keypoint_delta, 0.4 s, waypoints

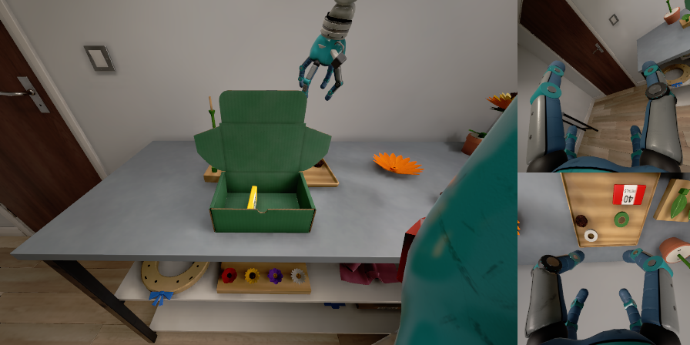R 162 79 544, -6 94 34, -69 -28 66, 74, tips 0 -44 123, 43 0 123, 0 43 123, -43 0 123. L -424 -17 -323, -43 18 89, 90 -5 44, 126, tips 0 73 123, 73 0 123, 0 -73 123, -73 0 123. Base. Head -44 34. Camera 352, 0 56 83, 100 0 0

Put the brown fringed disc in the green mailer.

R539651537508496466513523467t500501500i500500500m500500500r500500500 L500500500500500500500500500 B500500500 E500500
